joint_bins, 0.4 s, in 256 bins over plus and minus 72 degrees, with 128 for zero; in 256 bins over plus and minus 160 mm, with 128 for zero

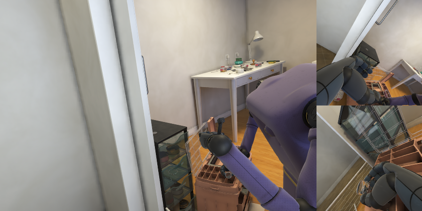R joints 19 52 -58 87 40 32 85, 435 -229 367, 19 96 -22, 94 -25 -24, 27, tips 15 16 105, 26 59 107, 7 59 107. L joints 57 32 -15 118 97 -75 55, 544 101 771, -53 -81 -25, -85 49 20, 45, tips 16 -10 106, 26 -71 107, 7 -71 107. Torso joints 19. Camera 655 947 1142, 12 -96 -25, -99 -9 -13

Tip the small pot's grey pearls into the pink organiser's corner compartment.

128 128 128 127 127 130 129 38 128 128 128 128 128 128 128 128 128 128 128 128 128 128 128 128 140 128 128 128 128 128 128 128 128 128 128
